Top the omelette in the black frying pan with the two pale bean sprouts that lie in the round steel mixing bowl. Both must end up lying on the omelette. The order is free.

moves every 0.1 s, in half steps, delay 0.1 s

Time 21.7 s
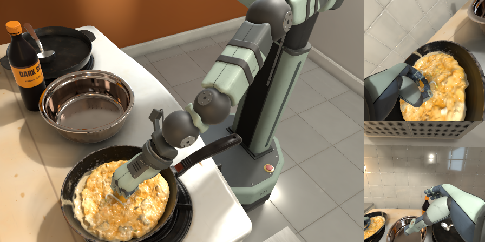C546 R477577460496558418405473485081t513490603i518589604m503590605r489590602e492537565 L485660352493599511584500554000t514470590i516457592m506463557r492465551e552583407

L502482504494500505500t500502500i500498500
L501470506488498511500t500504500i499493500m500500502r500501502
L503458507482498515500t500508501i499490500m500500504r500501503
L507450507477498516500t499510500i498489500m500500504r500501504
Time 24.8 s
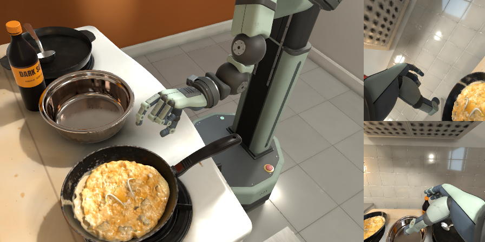C546 R477577460496558418405473485081t513490603i518589604m503590605r489590602e492537565 L496622362446567449561573532042t513498599i513424599m506464562r492466555e547549429

hold
hold
hold
hold
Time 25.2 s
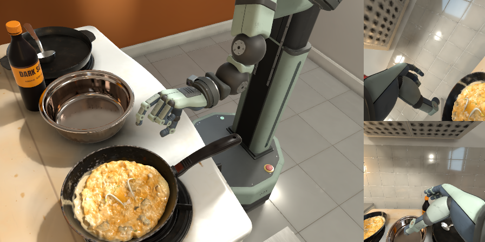C546 R477577460496558418405473485081t513490603i518589604m503590605r489590602e492537565 L496622362446567449561573532042t513498599i513424599m506464562r492466555e547549429

done
